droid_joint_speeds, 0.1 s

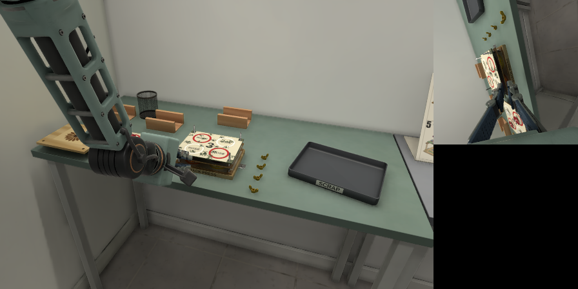R joints 6 36 0 128 -15 -40 -86, 628 -8 78, 82 9 -56, -56 -7 -83, 11. Torso joints 302. Base. Camera 118 -325 478, 79 35 -51, 42 -91 1

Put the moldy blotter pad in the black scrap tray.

[0.12, 0.57, -0.04, -0.13, -0.04, -1.07, -0.11, 0.92, 0.000, 0.000, 0.000, 0.00]
